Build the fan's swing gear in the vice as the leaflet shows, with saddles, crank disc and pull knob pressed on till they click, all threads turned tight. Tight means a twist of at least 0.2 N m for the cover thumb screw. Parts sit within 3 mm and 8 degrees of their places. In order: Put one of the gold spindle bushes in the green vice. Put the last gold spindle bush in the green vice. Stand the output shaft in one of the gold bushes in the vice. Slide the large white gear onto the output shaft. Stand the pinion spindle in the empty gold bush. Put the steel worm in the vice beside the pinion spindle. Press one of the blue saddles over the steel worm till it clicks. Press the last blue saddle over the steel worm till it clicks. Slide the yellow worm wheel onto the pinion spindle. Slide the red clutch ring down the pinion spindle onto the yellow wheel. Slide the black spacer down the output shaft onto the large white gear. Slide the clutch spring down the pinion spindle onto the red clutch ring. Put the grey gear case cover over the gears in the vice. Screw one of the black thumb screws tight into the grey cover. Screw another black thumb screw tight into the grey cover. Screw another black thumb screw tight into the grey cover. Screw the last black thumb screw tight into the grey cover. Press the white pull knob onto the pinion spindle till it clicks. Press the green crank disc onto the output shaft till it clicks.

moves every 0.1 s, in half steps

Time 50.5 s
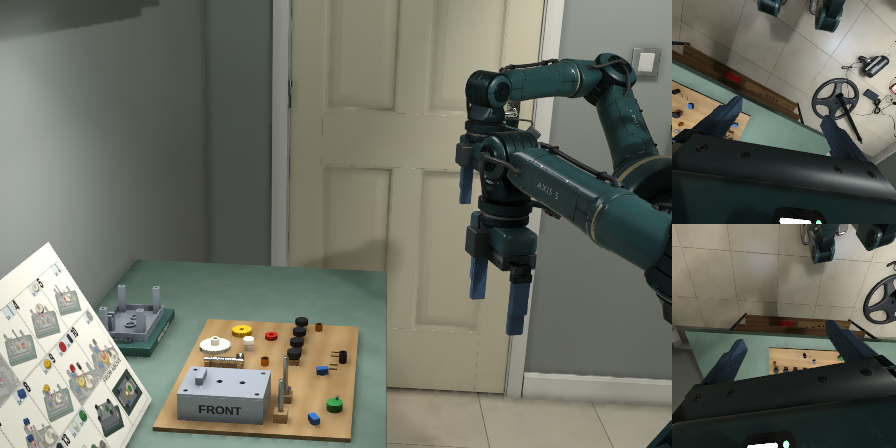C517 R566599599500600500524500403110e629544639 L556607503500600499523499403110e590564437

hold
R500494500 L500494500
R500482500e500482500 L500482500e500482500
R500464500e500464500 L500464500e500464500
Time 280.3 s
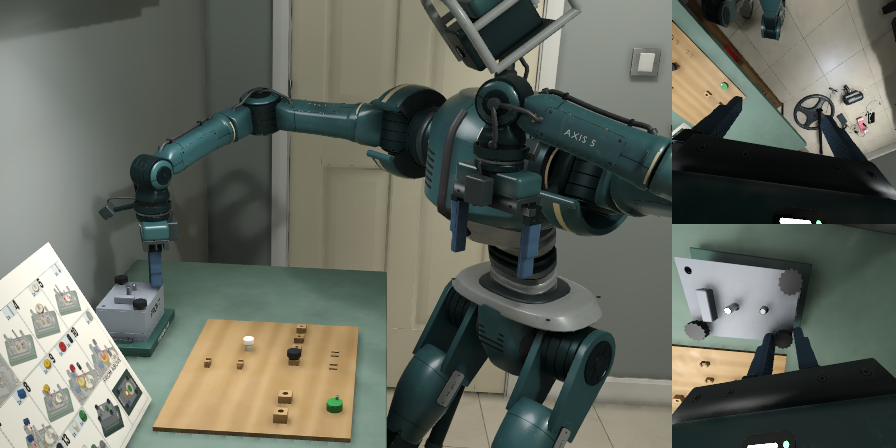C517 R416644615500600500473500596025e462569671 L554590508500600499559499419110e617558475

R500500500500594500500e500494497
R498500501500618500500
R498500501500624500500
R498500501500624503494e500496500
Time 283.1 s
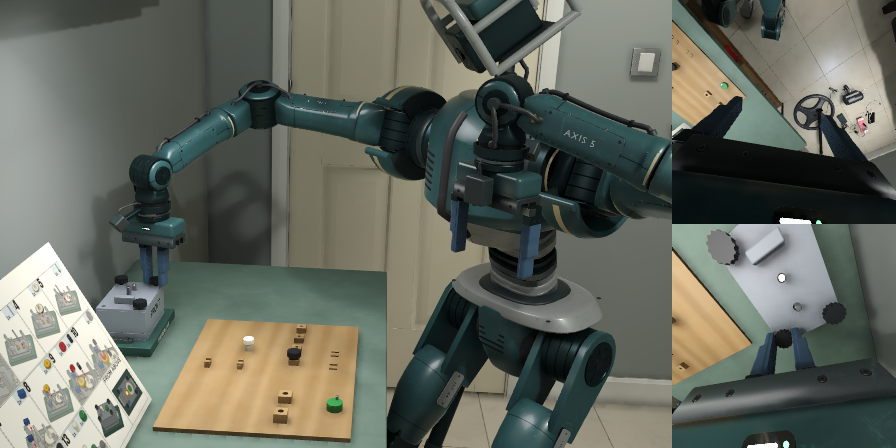C517 R416644615501600500406501534022e462565670 L554590508500600499559499419110e617559475

R497498503501400502505
R498500501501376502500e500498500
R501500502502376499500
R502500499502376499500
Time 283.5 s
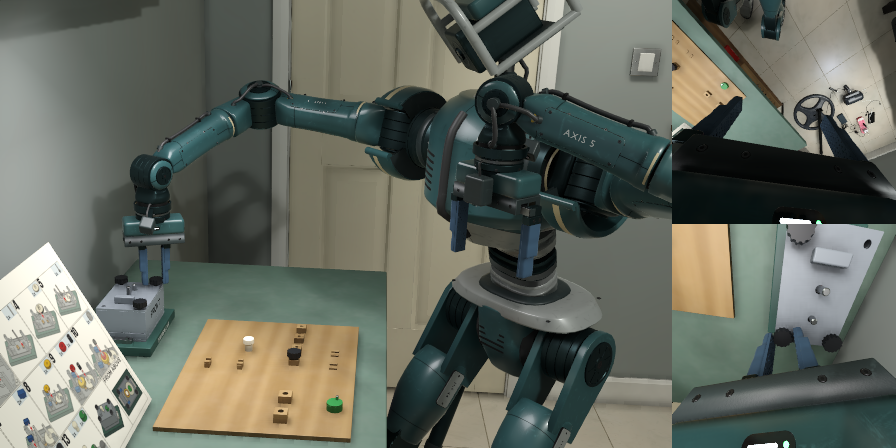C517 R416643615500600500409500458027e462565670 L554590508500600499559499419110e617559475

R500500500500376497500
R500500500499376498500e500500500
R500500500500376500500
R500500500500376500500
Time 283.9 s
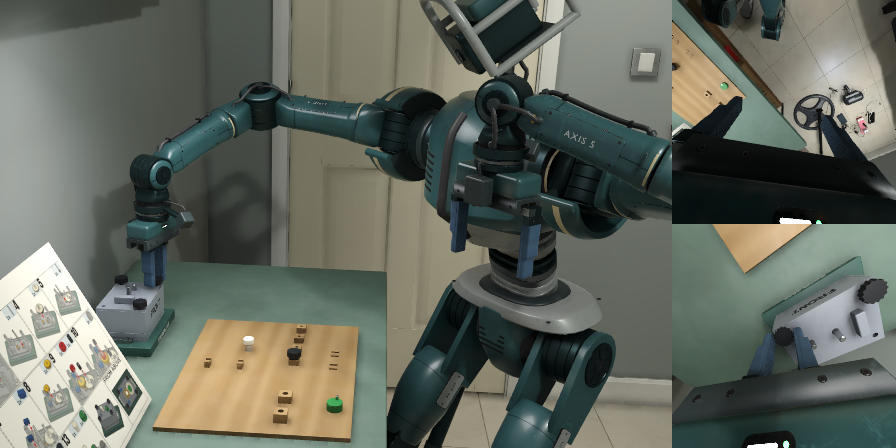C517 R416643615500600500476500403027e462566670 L554590508500600499559499419110e617559475

R500500500502376499500
R500500500502376499500e499500498
R500500500502376499500
R500500500502376499500
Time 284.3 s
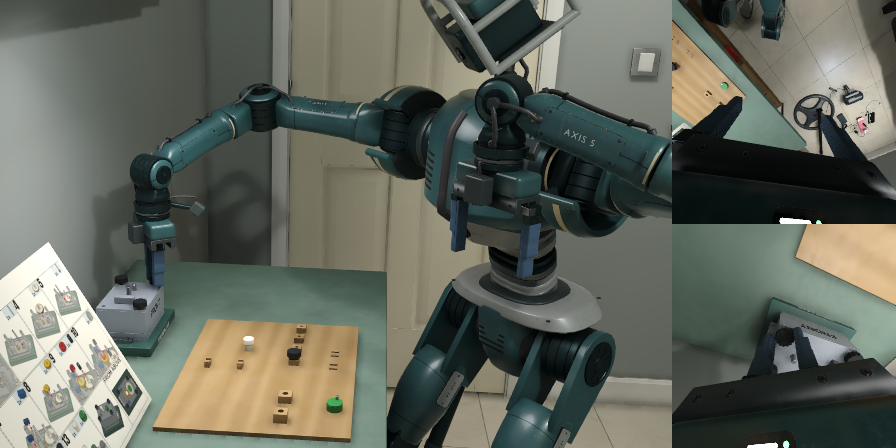C517 R416643615500600500561500420027e462567671 L554590508500600499559499419110e617559475

R500502500500376497500
R500500500499376498500e499500498
R500500500500376500500
R502498499500376500500
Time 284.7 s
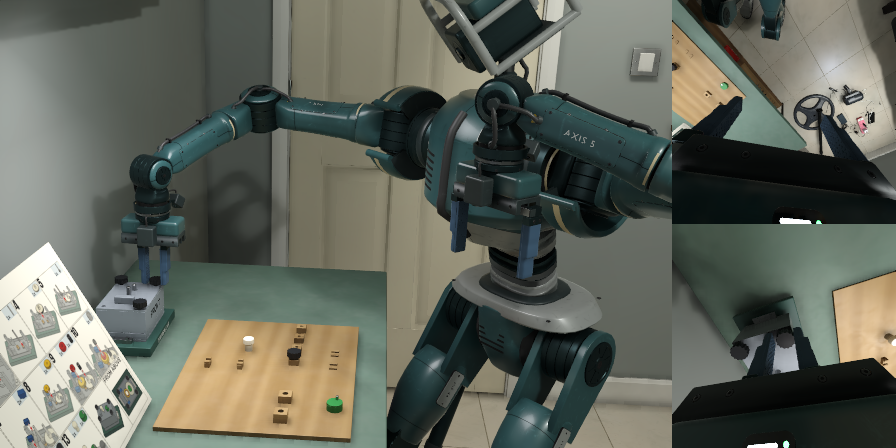C517 R416644615500600500599500486027e462567671 L554590508500600499559499419110e617559475

R500500500502376499500
R500502500502376499500e499502498
R500502500500376500500
R500500500499376498500e501500502
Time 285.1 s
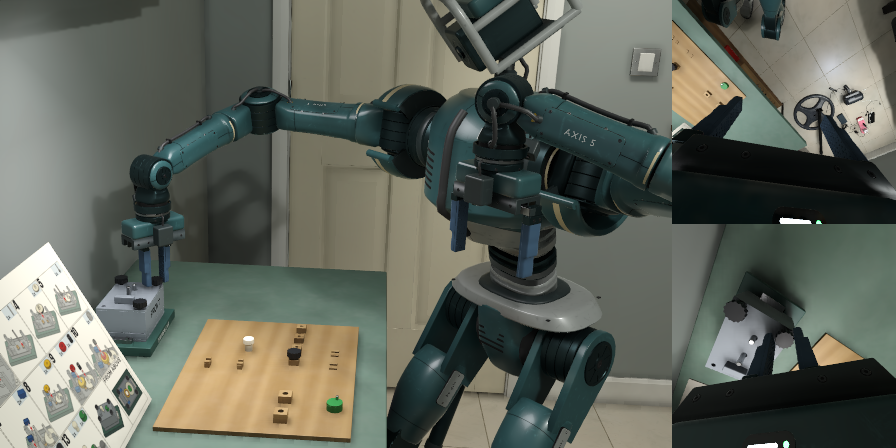C517 R416644615500600500565500576027e462568671 L554590508500600499559499419110e617558475

R500500500500376497500
R499498498502376499500e500496497
R500498500500386500500
R500500500500426500500
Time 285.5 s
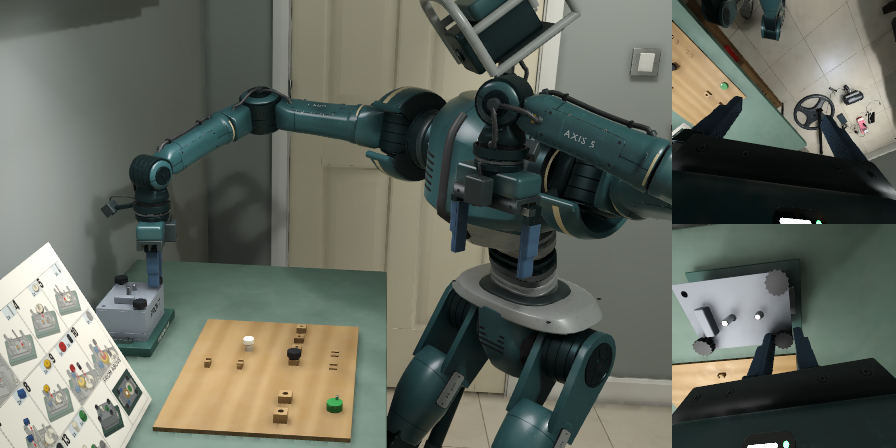C517 R416643615500600500484500599027e462568671 L554590508500600499559499419110e617559475

hold
hold
R500500500500500500500
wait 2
R500500500500550500491
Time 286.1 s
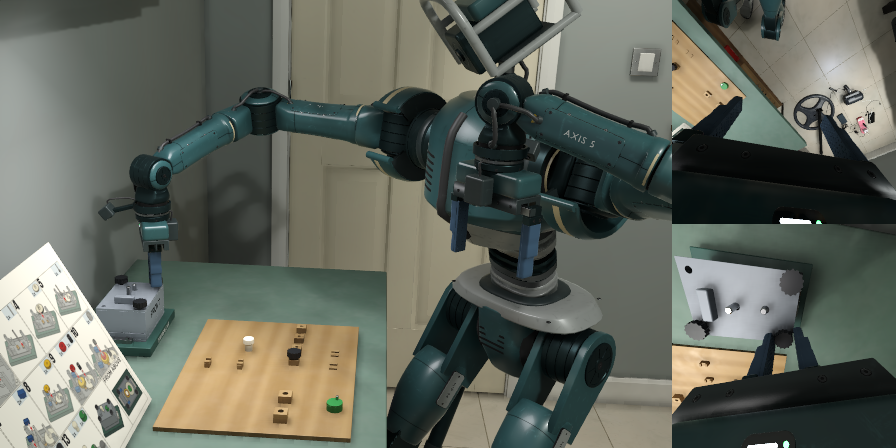C517 R416644615500600500471500596027e462569671 L554590508500600499559499419110e617559475

R500500500498600501500
R500500500498622501500e500494500
R498500501498624501500
R500500500500624500500
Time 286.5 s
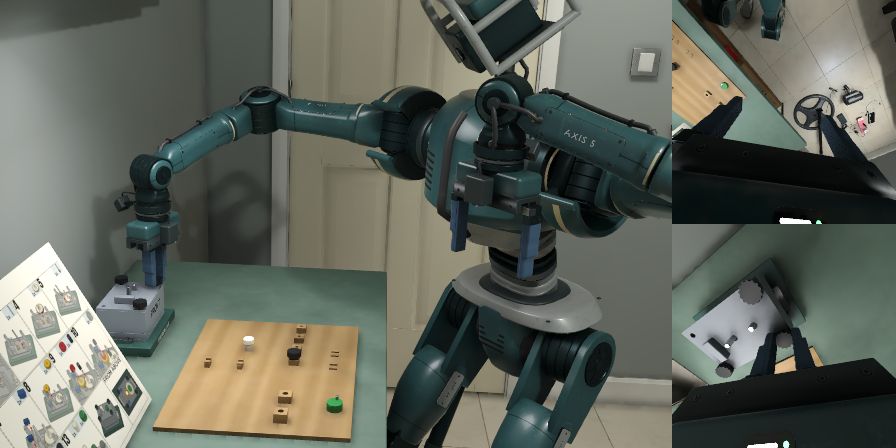C517 R416644615500600500547500588022e462568671 L554590508500600499559499419110e617559475

R500500500501624502494e500500500
R500500500501624502500
R499500498500624503500e499490496
R497500500498624501500
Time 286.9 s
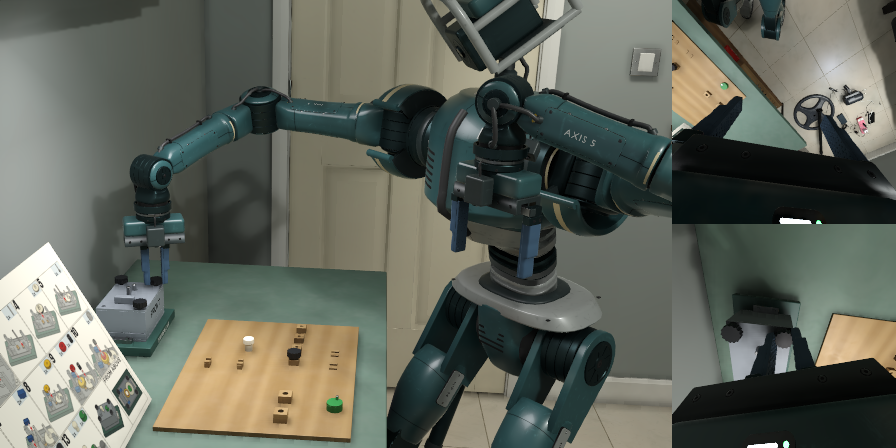C517 R416644615500600500598500519022e462568671 L554590508500600499559499419110e617559475

R497500500500624503500
R497500500500624503500
R497500500500624503500e501496502
R497500500500624503500
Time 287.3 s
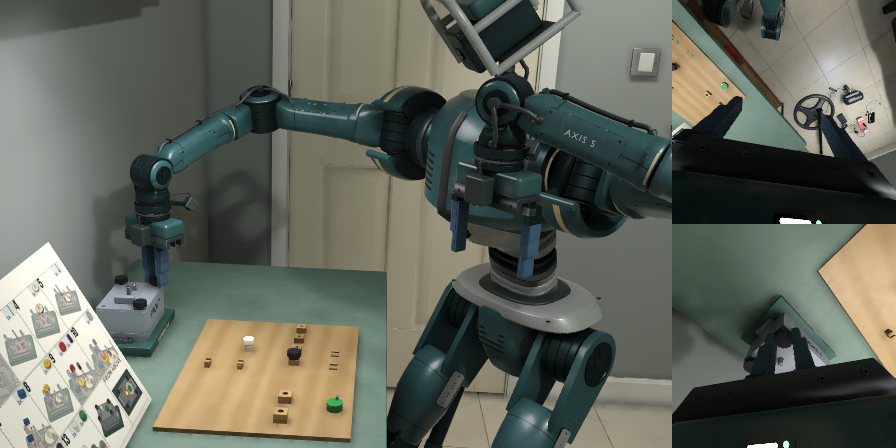C517 R417644615501600500576499436022e462567671 L554590508500600499559499419110e617559475

R496500501500624503500e499490496
R496500501500624503500
R496500501500624503500
R496500501500624503500
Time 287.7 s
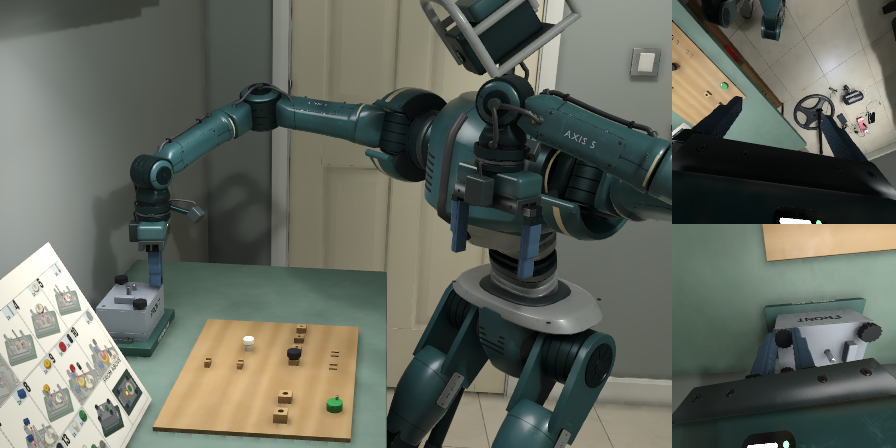C517 R417644615501600500498500400022e462567670 L554590508500600499559499419110e617559475

R496500501503624503500e500492497
R494498502503624503500
R494498502501624502500
R495498504500626503500
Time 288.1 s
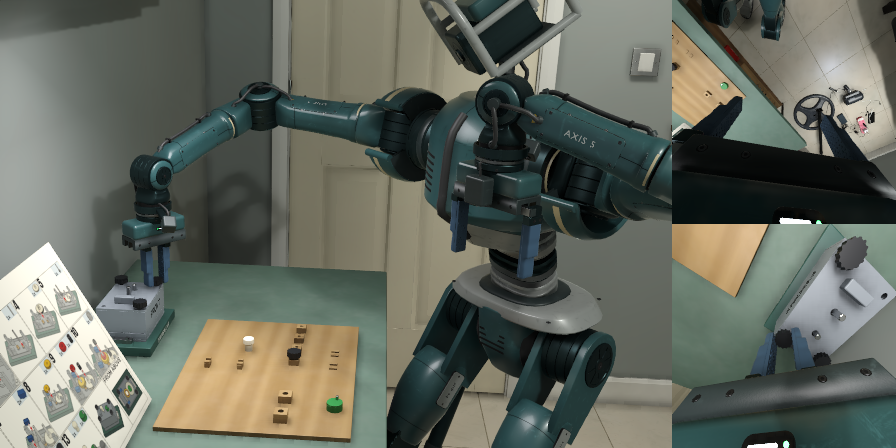C517 R417644615501600500421501438022e462566670 L554590508500600499559499419110e617559475

R495498504500626503500e500492500
R495498504501624502500
R497498503501616502500
R497498503501574502500
